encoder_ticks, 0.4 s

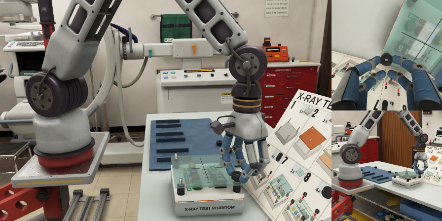R joints 25 30 110 0 40 -139, 748 -219 99, 0 0 -100, -41 91 0, 21, tips 18 -19 146, 18 18 146, -18 9 143, -18 -9 143. Torso joints 425. Base. Camera 540 -774 405, 5 96 -26, 100 -6 -3
2331,2390,3297,2048,2504,466,21,18,-19,146,18,18,146,-18,9,143,-18,-9,143,425,0,0,2048

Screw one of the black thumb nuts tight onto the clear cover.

2346,2397,3283,2045,2510,983,5,18,7,134,18,-16,127,-18,-16,130,-18,16,130,425,0,0,2048
